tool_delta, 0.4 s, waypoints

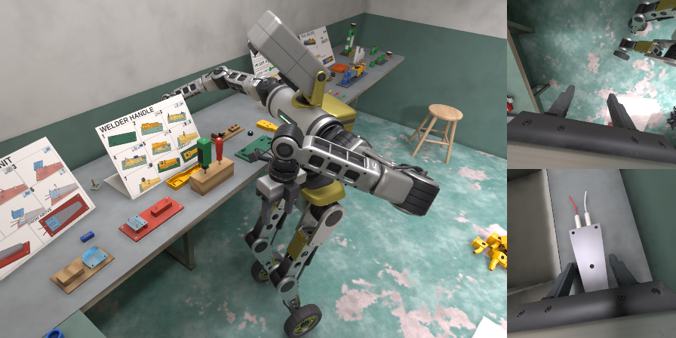R -425 865 1364, -31 86 -41, -80 0 60, 62. L 92 565 586, 0 100 1, 80 0 60, 60. Base. Camera 883, 3 59 80, 100 -6 0

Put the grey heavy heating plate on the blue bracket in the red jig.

R500500500500500500460 L500500500 B500500500
